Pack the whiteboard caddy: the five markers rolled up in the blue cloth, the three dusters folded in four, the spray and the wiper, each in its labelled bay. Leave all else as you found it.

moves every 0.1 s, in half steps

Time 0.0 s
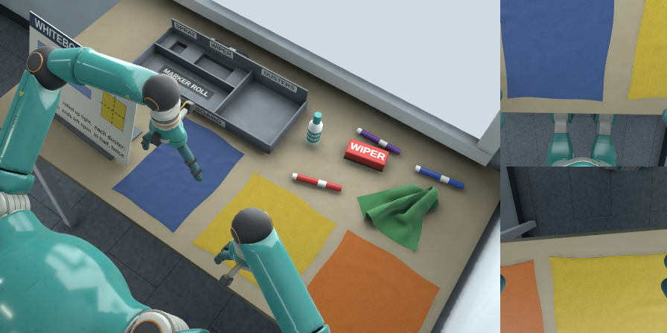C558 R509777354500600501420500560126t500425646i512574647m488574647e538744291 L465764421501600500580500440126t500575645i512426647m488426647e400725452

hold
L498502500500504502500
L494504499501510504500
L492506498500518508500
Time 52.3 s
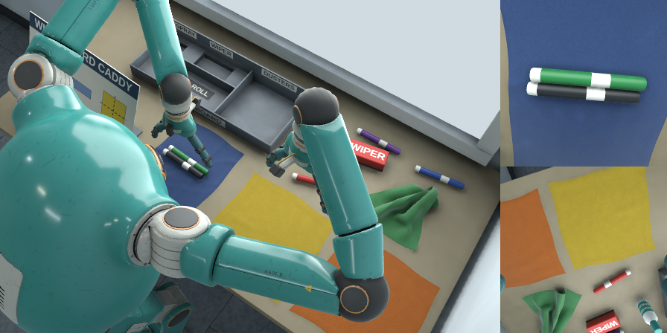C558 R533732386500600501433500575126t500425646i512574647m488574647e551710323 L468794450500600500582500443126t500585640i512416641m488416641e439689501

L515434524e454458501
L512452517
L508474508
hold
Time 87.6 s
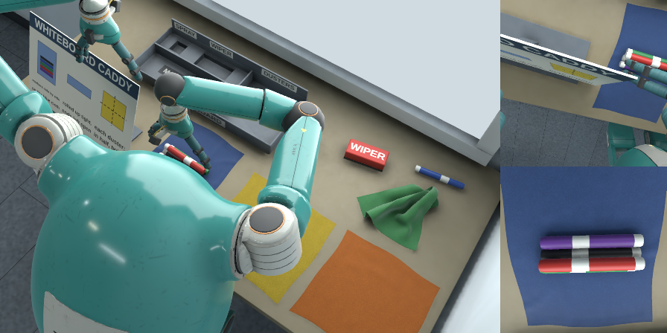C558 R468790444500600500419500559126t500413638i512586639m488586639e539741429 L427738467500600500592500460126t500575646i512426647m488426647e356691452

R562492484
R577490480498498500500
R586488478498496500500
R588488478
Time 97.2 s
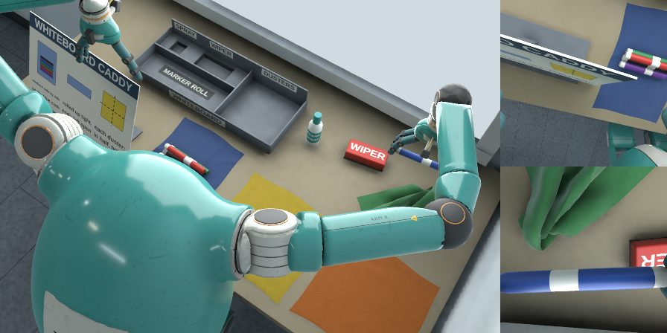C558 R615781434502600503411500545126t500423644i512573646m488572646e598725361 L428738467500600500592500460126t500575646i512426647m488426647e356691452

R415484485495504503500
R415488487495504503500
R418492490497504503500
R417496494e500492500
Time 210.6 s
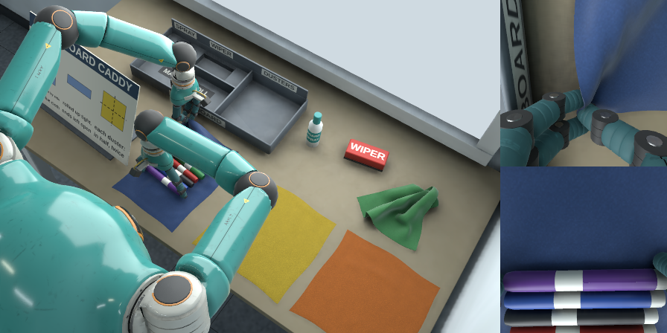C558 R454811435500600500422500562126t500426646i512565648m488576646e512750390 L466807483498600497440496420000t500503645i512495648m488499646e404713469

R503500505t500501500
R505498505500498500500m500497501
R505498505t500502501i500501500m500496502
Rt500504501
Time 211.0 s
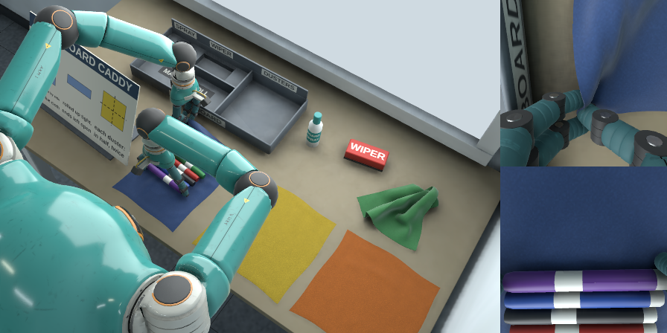C558 R455810436500600500421500562126t500426646i512566647m488576645e512749390 L466807484498600497440496420000t500503645i512495648m488499646e404713469

R503500503500498500500t500503501
R505500505
Rt500501501i500501500
R501500502
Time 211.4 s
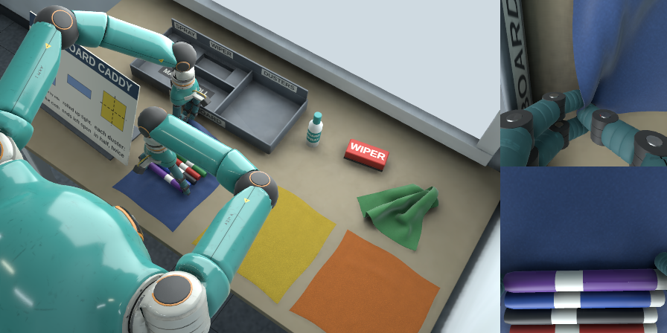C558 R456810437500600500421500561126t500427646i512566647m488576645e512749390 L466807484498600497440496420000t500503645i512495648m488499646e404713469

Rt500501500
R502500500t500502501
Rt500504501i500499500m500495502
Rt500503501i500501500
Ri500500499
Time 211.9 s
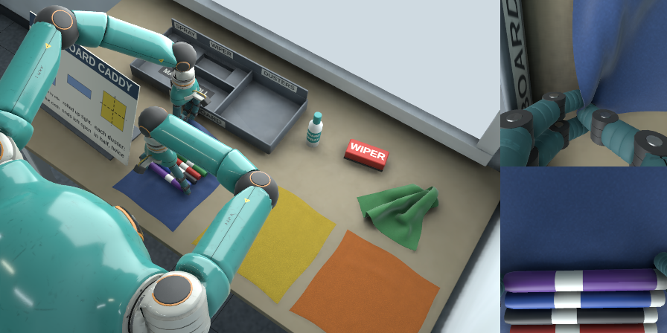C558 R456810437500600500421500561126t500427646i512566648m488576646e512749390 L466807484498600497440496420000t500503645i512495648m488499646e404713469

Ri500501500
Rt500501500
Rm500496501
Ri500502499
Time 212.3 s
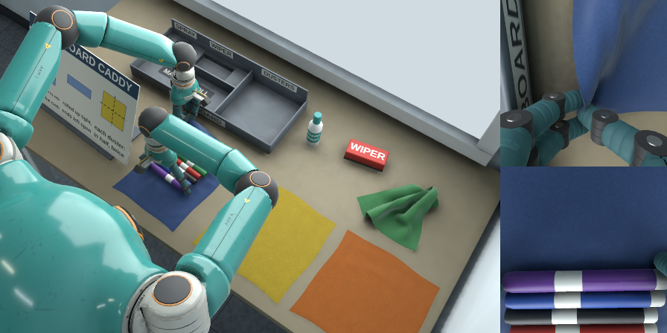C558 R456810437500600500421500561126t500426645i512566648m488576646e512749390 L466807484498600497440496420000t500503645i512495648m488499646e404713469

Rm500497501
Rt500502501i500501499
Rt500503501m500496502
Rt500502501i500501500m500496502
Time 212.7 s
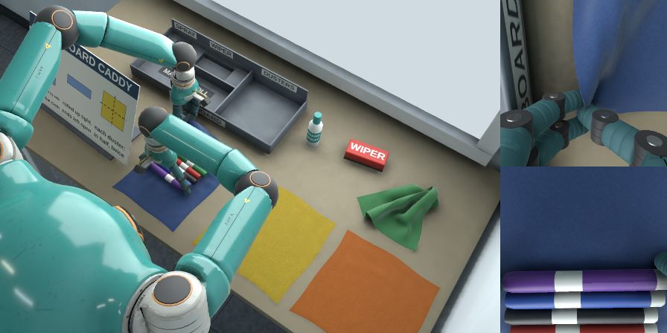C558 R456810437500600500421500561126t500426645i512566647m488576645e512749390 L466807484498600497440496420000t500503645i512495648m488499646e404713469

Ri500502500
hold
Rm500497501
Rt500501500
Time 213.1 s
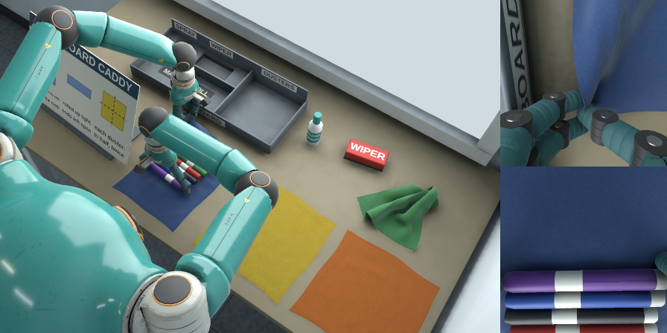C558 R456810437500600500421500561126t500426646i512567647m488576645e512749390 L466807484498600497440496420000t500503645i512495648m488499646e404713469

hold
Rt500502501i500499500m500496502
Ri500501500
hold
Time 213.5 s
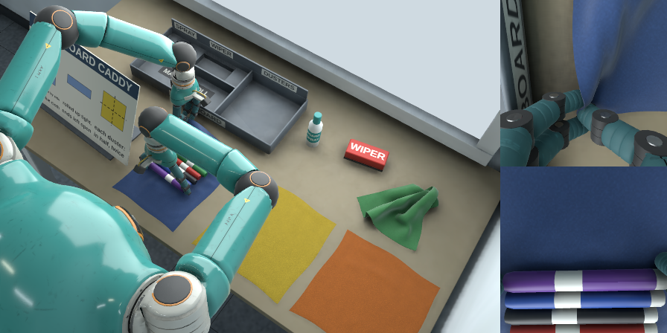C558 R456810437500600500421500561126t500426646i512567648m488576646e512749390 L466807484498600497440496420000t500503645i512495648m488499646e404713469

Rm500497501
Ri500501499
Ri500500499m500496501
Rt500503501i500499500m500495502
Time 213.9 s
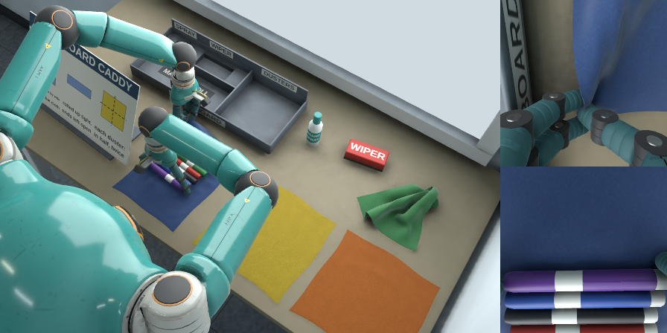C558 R456810437500600500421500561126t500427646i512566647m488576646e512749390 L466807484498600497440496420000t500503645i512495648m488499646e404713469

hold
Rm500496502
Ri500501500
Rt500502501
hold
Rt500501500m500497501
hold
Rm500496501
hold
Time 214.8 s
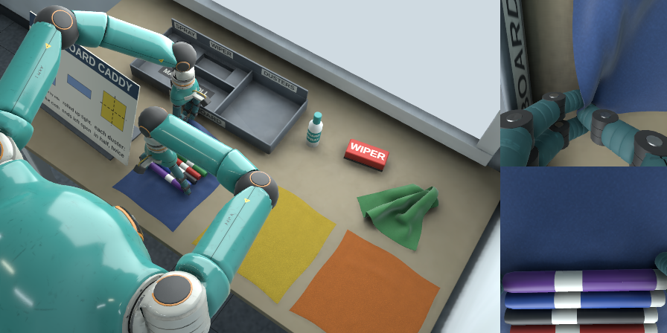C558 R456810437500600500421500561126t500426645i512567648m488576645e512749390 L466807484498600497440496420000t500503645i512495648m488499646e404713469

Ri500501499m500497501
Rt500503501i500499500
Rm500496502
Ri500501500m500497502
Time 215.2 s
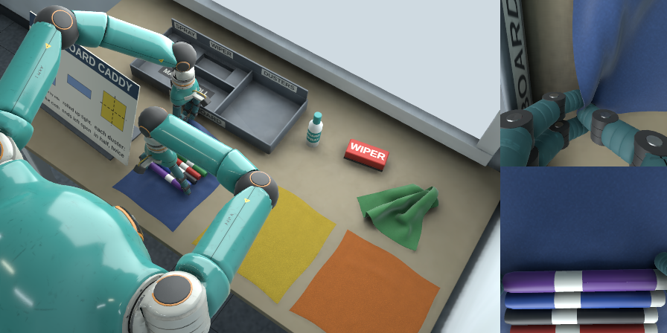C558 R456810437500600500421500561126t500426645i512566647m488576645e512749390 L466807484498600497440496420000t500503645i512495648m488499646e404713469

Rt500502501
Ri500502500
hold
Rm500497501
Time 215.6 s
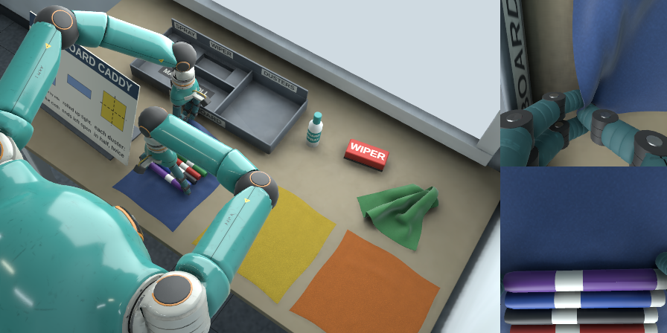C558 R456810437500600500421500561126t500427646i512567648m488577646e512749390 L466807484498600497440496420000t500503645i512495648m488499646e404713469

Rt500501500
Ri500501499
hold
hold
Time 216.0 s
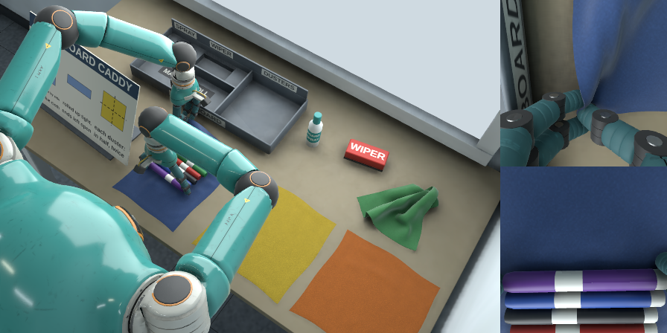C558 R456810437500600500421500561126t500426645i512567647m488576646e512749390 L466807484498600497440496420000t500503645i512495648m488499646e404713469

hold
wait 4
R498498500
R498496500
R498492500
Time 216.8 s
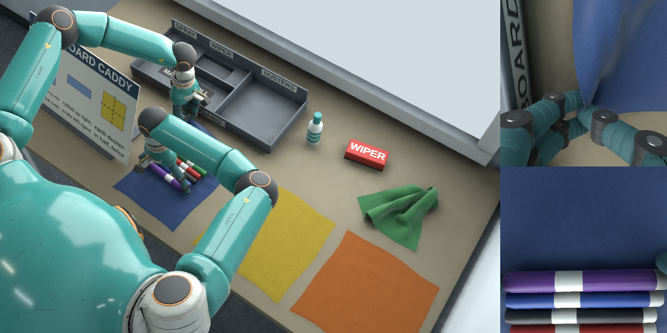C558 R456810437500600500421500561126t500426645i512567647m488576646e512749390 L466807484498600497440496420000t500503645i512495648m488499646e404713469

R500488498
R500484498
R500480500
R502474500e505478503
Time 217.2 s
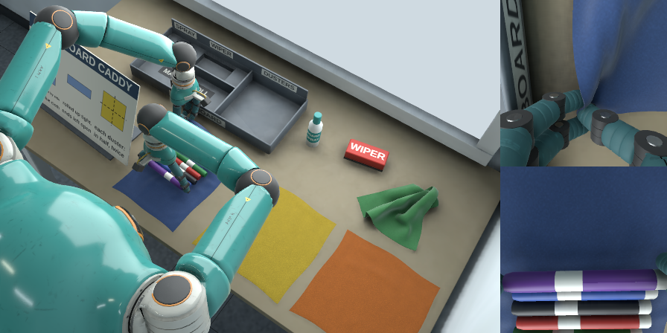C558 R456807436500600500421500561126t500426645i512567647m488576646e513747390 L466807484498600497440496420000t500503645i512495648m488499646e404713469

R504470501
R507478504
R514488512
R523494524
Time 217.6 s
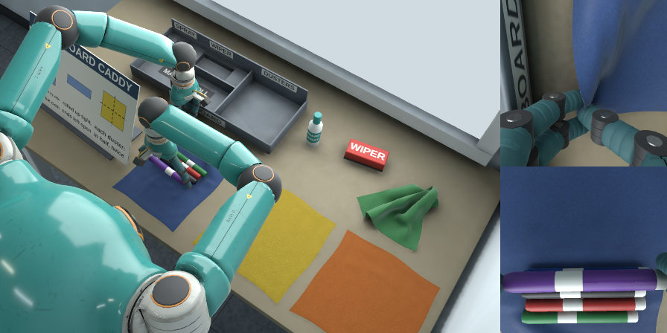C558 R458802438500600500421500561126t500426645i512567647m488576646e514744390 L466808483498600497440496420000t500503645i512495648m488499646e404713469

R533496535
R534498537
R533500535
R522504526
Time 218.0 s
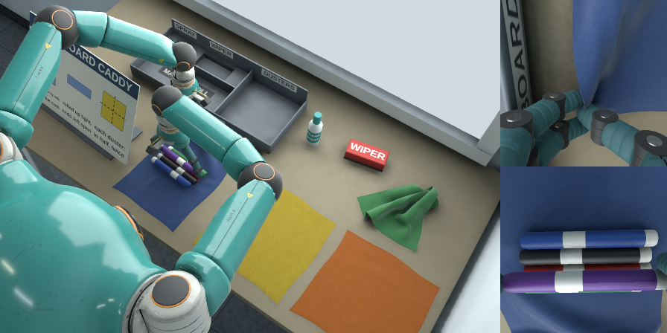C558 R465801445500600500421500561126t500426645i512567647m488576646e514742391 L466808484498600497440496420000t500503645i512495648m488499646e404713469

R513506515
R506512508
R503516503
R502516500
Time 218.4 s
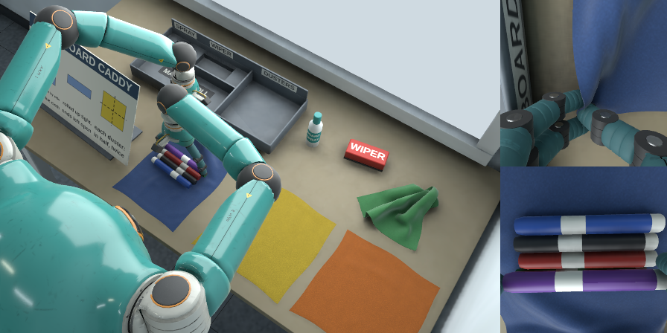C558 R467804448500600500421500561126t500426645i512567647m488576646e513743391 L466807484498600497440496420000t500503645i512495648m488499646e404713469

R502512500
R500510500
R500508500
R500506500
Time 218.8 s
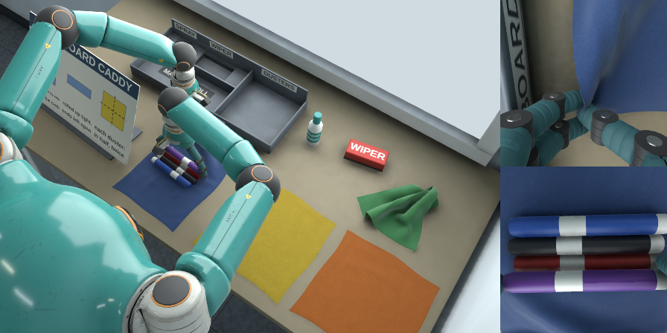C558 R467806448500600500421500561126t500426645i512567647m488576646e513745391 L466807484498600497440496420000t500503645i512495648m488499646e404713469

hold
hold
R500500500
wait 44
Rt500501500i500501500m500499500
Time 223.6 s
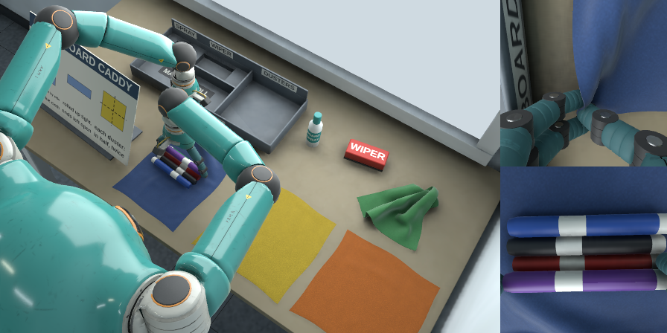C558 R467807448500600500421500561126t500426645i512567647m488576646e513745391 L466807484498600497440496420000t500503645i512495648m488499646e404713469

Rt500499500m500501500
Rt500498500i500502500m500502499
Rt500497499i500503500m500503498
Rt500495498i500508499m500505497
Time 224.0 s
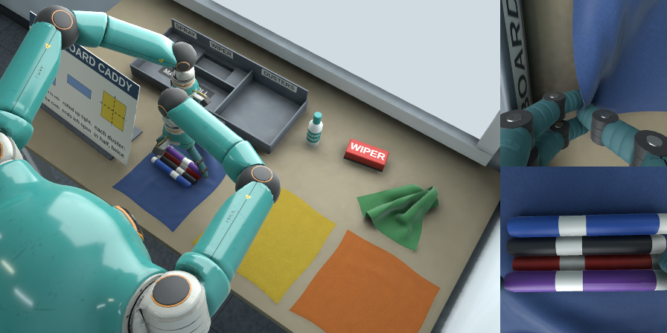C558 R467807448500600500421500561126t500424645i512570647m488579644e513745391 L466807484498600497440496420000t500503645i512495648m488499646e404713469

Rt500488493i500516493m500511492
Ri500514493m500507495
Rm500503497
hold
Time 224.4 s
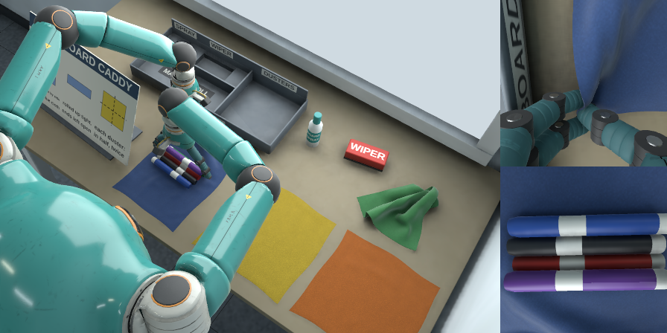C558 R467807448500600500421500561126t500413638i512585640m488586639e513745391 L466807484498600497440496420000t500503645i512495648m488499646e404713469

hold
Ri500501499
hold
Rt500501500
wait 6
R500494500
R498488500
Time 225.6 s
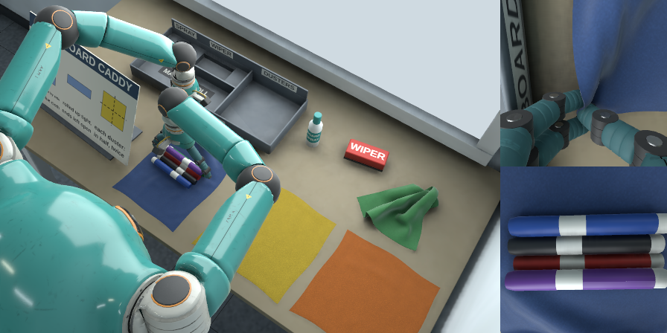C558 R467806448500600500421500561126t500413638i512586639m488586639e513745391 L466808484498600497440496420000t500503645i512495648m488499646e404713469

R497486497
R493488494
R483492486
R471498474500502500500
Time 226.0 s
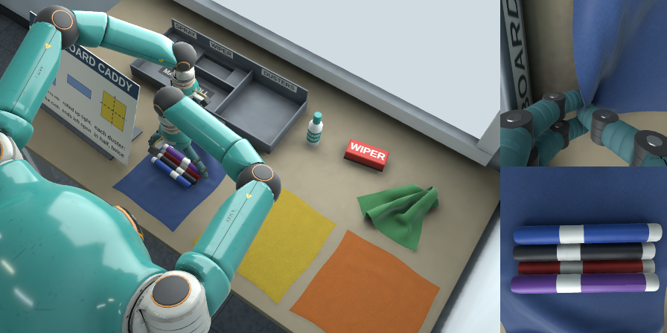C558 R464803445500600500421500561126t500413638i512586639m488586639e513744391 L466807484498600497440496420000t500503645i512495648m488499646e404713469

R470502472
R475506477500502500500
R482514483
R490522489
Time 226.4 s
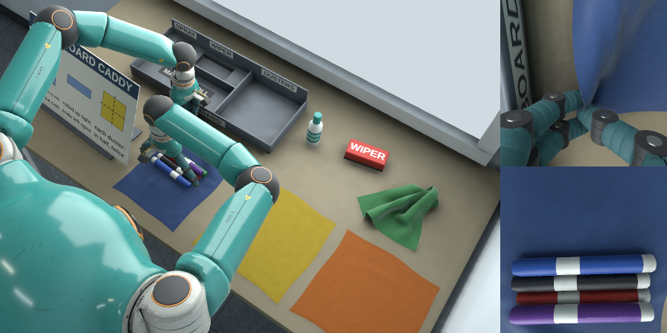C558 R459806441500600500422500562126t500413638i512586639m488586639e513746390 L466807484498600497440496420000t500503645i512495648m488499646e404713469

R497524497
R498522500
R498518500
R500512500
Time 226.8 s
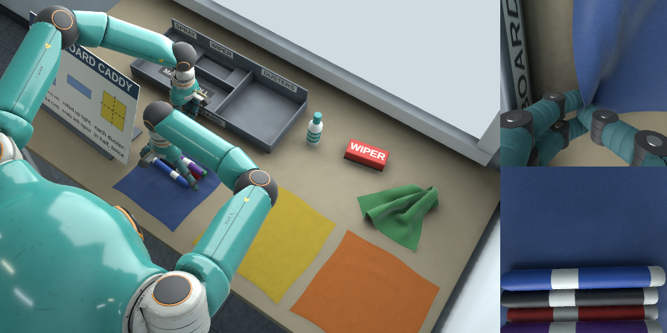C558 R459810440500600500422500562126t500413638i512586639m488586639e512748390 L466808484498600497440496420000t500503645i512495648m488499646e404713469

R502506500
hold
hold
R500500500
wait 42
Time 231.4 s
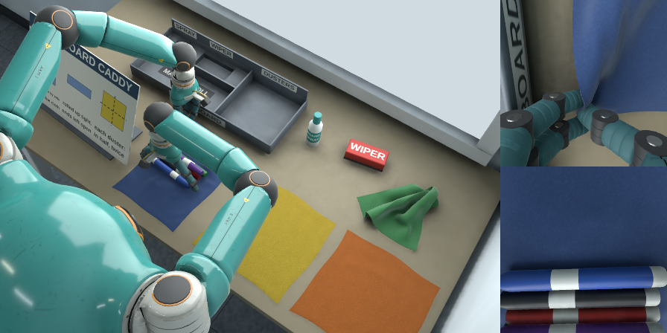C558 R459811440500600500422500562126t500413638i512586639m488586639e512749390 L466807484498600497440496420000t500503645i512495648m488499646e404713469

hold
Rt500498499i500499500m500502499
Rt500507505i500491506m500493505
Rt500510507i500489507m500490507
Rt500511507i500489506m500489507
Rt500506503i500494503m500495503
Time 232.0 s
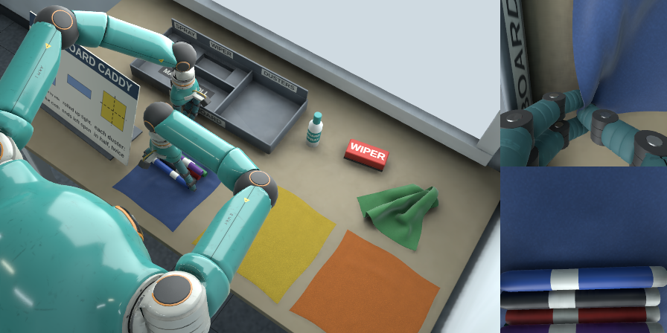C558 R459811440500600500422500562126t500423644i512575646m488577645e512749390 L466807484498600497440496420000t500503645i512495648m488499646e404713469

Ri500496501m500494502
hold
Rt500502501
Ri500497501m500497501
Rt500507503i500493503m500493503
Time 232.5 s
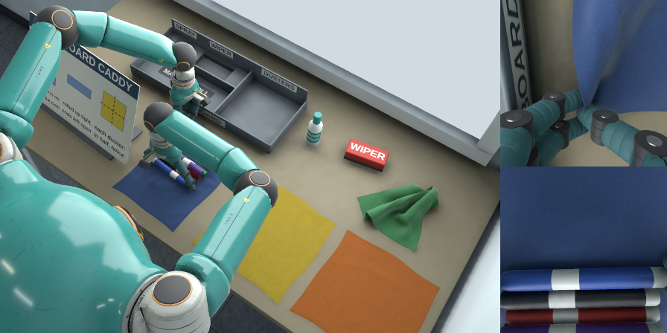C558 R459811440500600500422500562126t500424645i512572646m488573646e512749390 L466807484498600497440496420000t500503645i512495648m488499646e404713469

Rt500512504i500489504m500489504
Rt500509503i500493502m500491503
Rm500490502
Rt500507502i500497500m500490502
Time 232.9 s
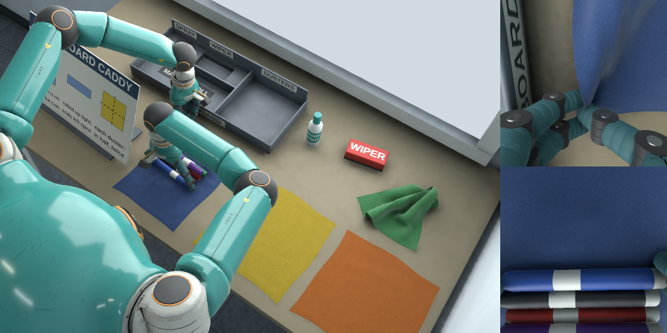C558 R459811440500600500422500562126t500426645i512566649m488573646e512749390 L466808484498600497440496420000t500503645i512495648m488499646e404713469

Rt500505502m500491502
Rt500504502i500500499m500492502
Rt500503502m500493502
Rt500503502i500502499m500494502
